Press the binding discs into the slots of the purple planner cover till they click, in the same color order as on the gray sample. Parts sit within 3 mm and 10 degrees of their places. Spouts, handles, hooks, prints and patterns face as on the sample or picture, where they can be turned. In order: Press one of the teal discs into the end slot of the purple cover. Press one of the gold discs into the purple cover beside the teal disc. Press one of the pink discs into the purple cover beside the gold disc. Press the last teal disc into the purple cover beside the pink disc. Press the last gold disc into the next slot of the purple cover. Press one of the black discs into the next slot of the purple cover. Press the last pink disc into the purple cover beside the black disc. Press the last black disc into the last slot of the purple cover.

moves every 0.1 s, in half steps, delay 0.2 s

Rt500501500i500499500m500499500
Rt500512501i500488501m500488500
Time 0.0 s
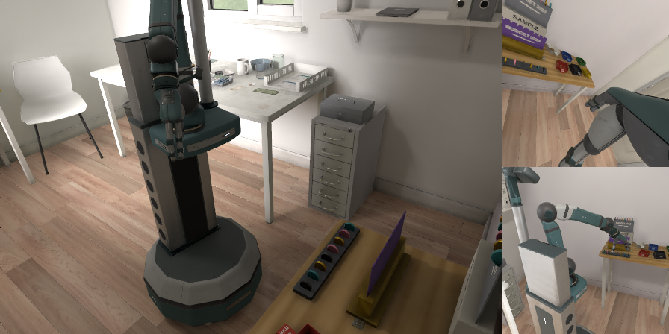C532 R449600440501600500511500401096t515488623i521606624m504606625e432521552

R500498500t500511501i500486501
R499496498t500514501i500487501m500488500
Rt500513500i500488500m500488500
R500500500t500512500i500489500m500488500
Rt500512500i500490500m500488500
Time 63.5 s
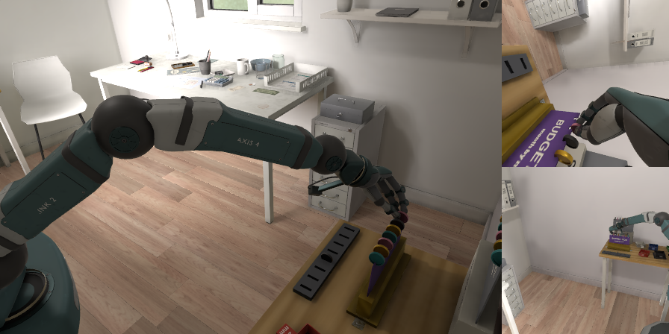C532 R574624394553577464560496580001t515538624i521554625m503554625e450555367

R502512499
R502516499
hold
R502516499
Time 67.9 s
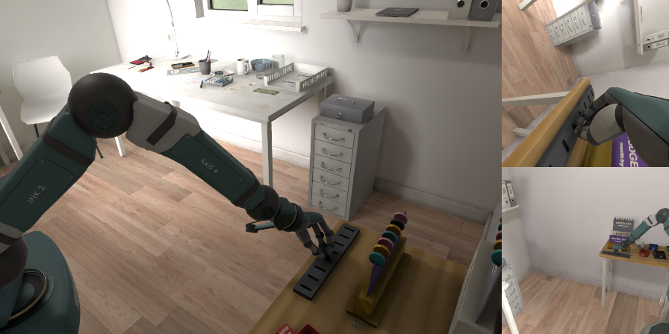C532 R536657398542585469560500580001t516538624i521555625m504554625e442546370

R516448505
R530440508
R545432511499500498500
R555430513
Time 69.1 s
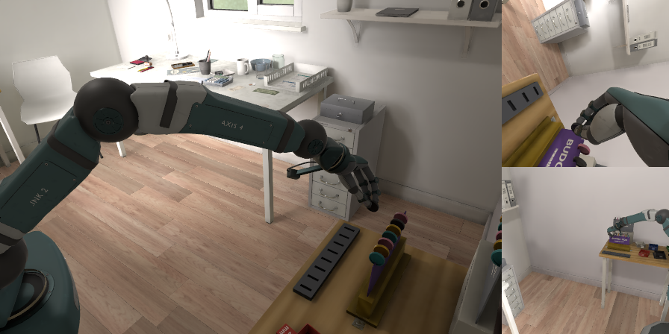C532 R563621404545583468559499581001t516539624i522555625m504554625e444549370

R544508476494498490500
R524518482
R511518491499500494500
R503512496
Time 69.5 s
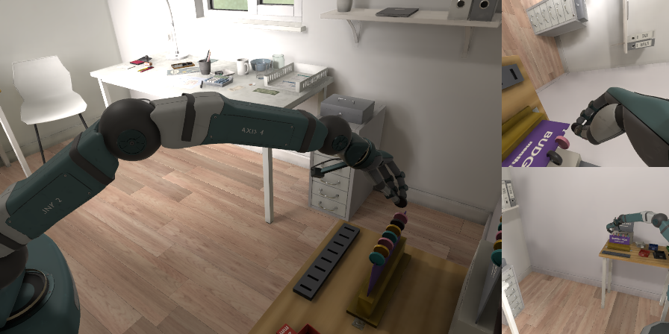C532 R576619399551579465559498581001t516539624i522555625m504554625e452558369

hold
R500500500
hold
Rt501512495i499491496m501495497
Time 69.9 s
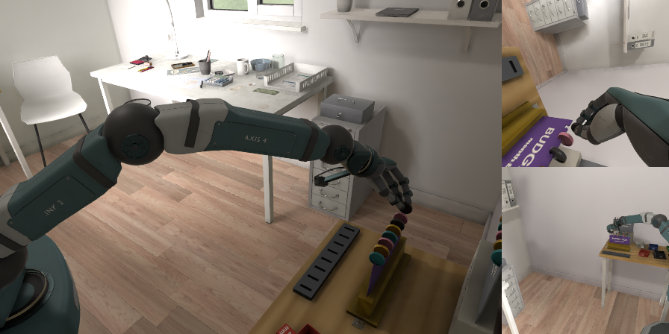C532 R577621399553577465558497581001t516539624i522555625m504554625e452558369

R500506500498498501500t501514495m501494497
R501510502494496501500t501515494i499490496m501493497
R501512502
R500512500
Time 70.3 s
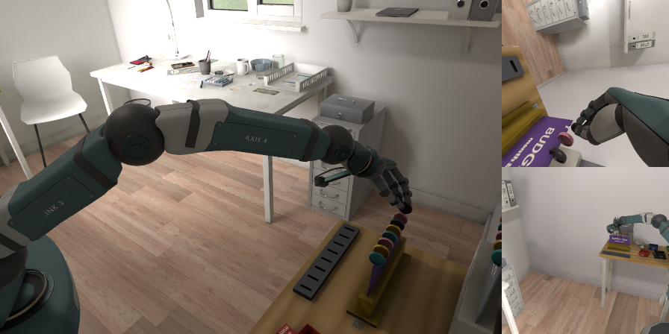C532 R577622399553577464557499582001t516539624i522554625m505554625e452559370

R499510498
R500510500
R500510500
R500510500
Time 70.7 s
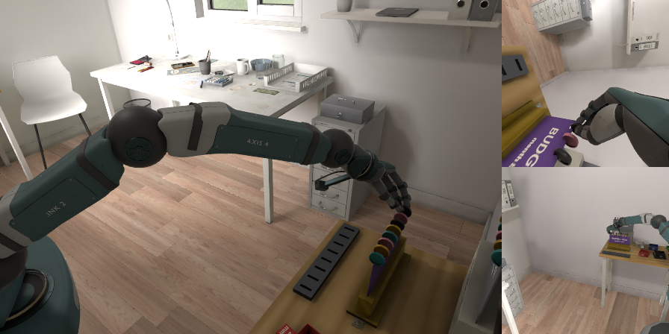C532 R577624399553577464557499582000t516539624i522555625m505554625e453560370

R502512499
R502516499
R502516499
hold
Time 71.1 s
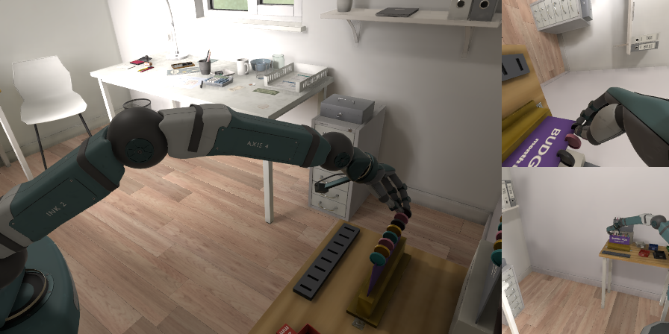C532 R577625399554576464557499582000t515539624i522554625m505554625e453560370

hold
R501506502t502510497i499494498m500496498
R501500502500500500500t500502500i500499500m500499500
R501498502t500499500i500501500m500502500
Rt500498500i500502500
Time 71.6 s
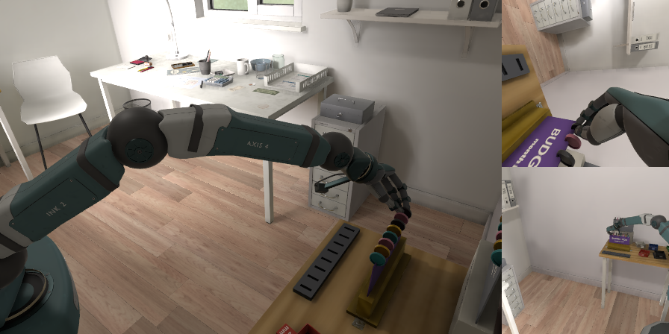C532 R577625399554576464557499582001t515538624i521555625m505554625e453560370

R502500503m500502500
R500498504m500501500
R493496508501500502500
R485492513502500503500t500496499i500505500m500507500
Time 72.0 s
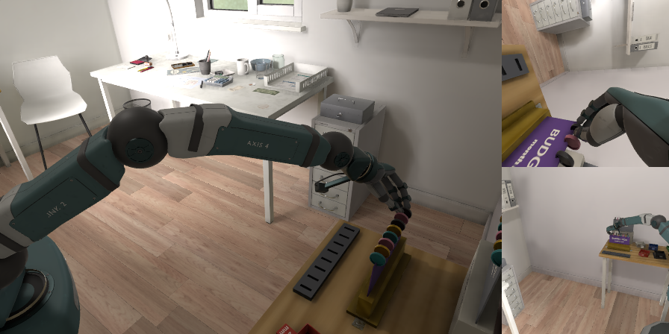C532 R577625399554576464557498582007t515535624i521556625m505556625e453560370

R472486520505502509500t500488499i500512500m500512500
R463478528507504512500t500488499m500511500
R454468533508504514500t500493500
R450460537508504514500t500498501i500503500
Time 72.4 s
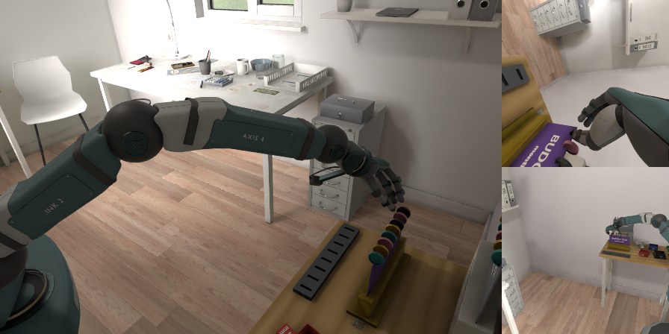C532 R572622403549580466558499582025t515526623i522566625m505566625e450556371

R454460533508504514500
R465466527507504512500
R474476519m499501500
R484482512502500503500
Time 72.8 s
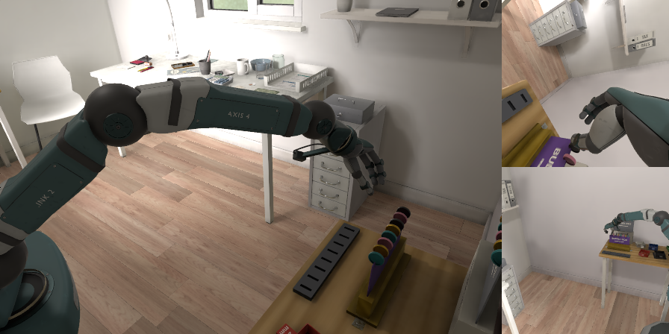C532 R563615410541586470560500580030t515524624i522569625m505569625e446551372

R492492507
hold
hold
hold
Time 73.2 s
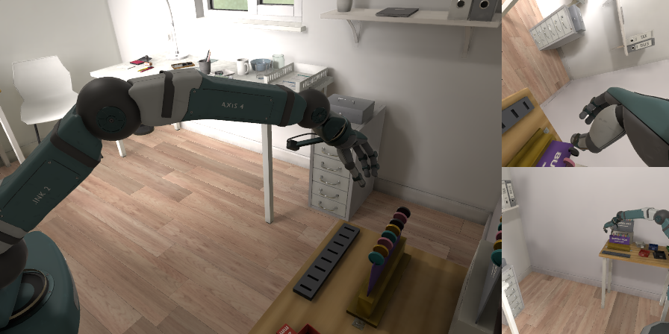C532 R560612412539587471560500580030t515524624i522569625m504570625e443549373

hold
hold
hold
hold
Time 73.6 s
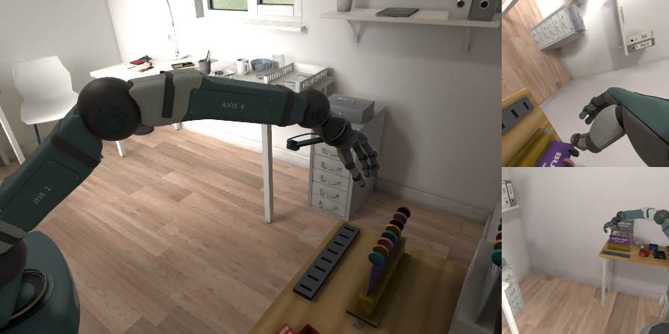C532 R560612412539587471560500580030t515524624i522569625m504570625e443549373

hold
hold
hold
hold
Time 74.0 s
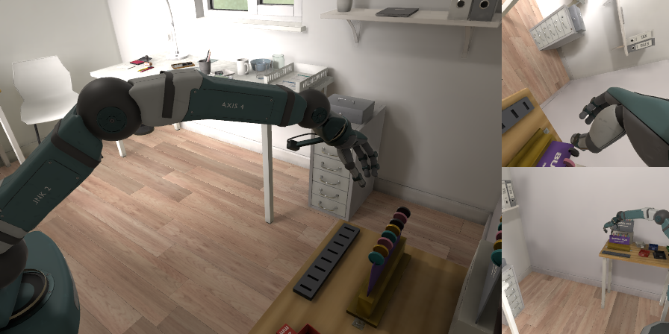C532 R560612412539587471560500580030t515524624i522569625m504570625e443549373

done
